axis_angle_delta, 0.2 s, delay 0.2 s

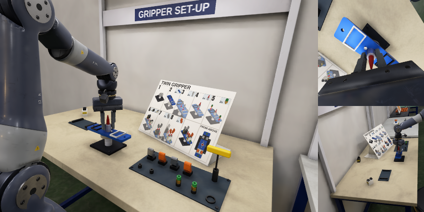R 423 113 94, 0 0 -100, -84 54 0, 28. Base. Camera -42 -423 373, 82 51 -26, 54 -84 5

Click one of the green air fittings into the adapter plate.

position: 0.0 0.0 0.5; rotation: -0.22 0.18 -0.96 0.2; gripper: 3.4
